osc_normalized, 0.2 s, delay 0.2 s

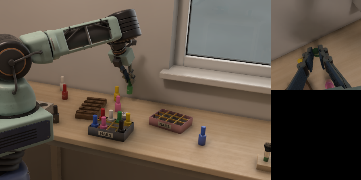R 709 281 122, 50 17 -85, 31 -95 0, 16. Camera -329 -894 637, 64 69 -34, 75 -66 4

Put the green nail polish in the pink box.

[0.019, -0.242, 0.107, 0.000, -0.003, -0.068, 1.00]
